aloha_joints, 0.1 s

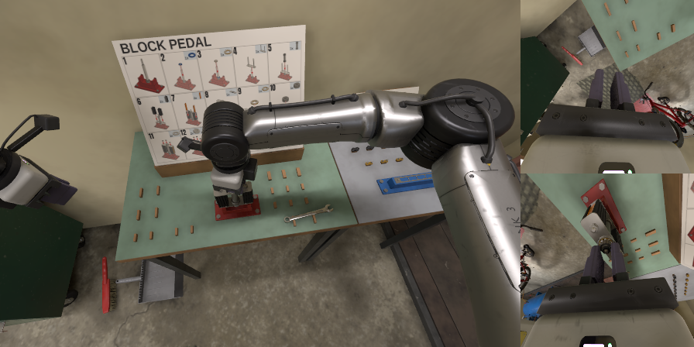R joints 94 16 -96 102 93 -85 15, 467 11 150, 0 0 -100, 94 -34 0, 15. L joints 109 69 -106 115 96 -79 5, 470 345 203, 13 -11 -98, -65 -76 0, 15. Torso joints 273. Base. Head -8 60. Camera 226 -10 605, 49 -7 -87, -14 -99 0
[1.900, 1.207, -1.844, 2.010, 1.677, -1.380, 0.086, 0.16, 1.637, 0.284, -1.672, 1.773, 1.616, -1.476, 0.258, 0.16, 0.273, 0.000, 0.000, 0.000, -0.144, 1.049]

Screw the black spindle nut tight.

[1.901, 1.207, -1.843, 2.010, 1.678, -1.381, 0.086, 0.16, 1.635, 0.284, -1.670, 1.764, 1.617, -1.479, -0.056, 0.01, 0.272, 0.000, 0.000, 0.000, -0.144, 1.049]
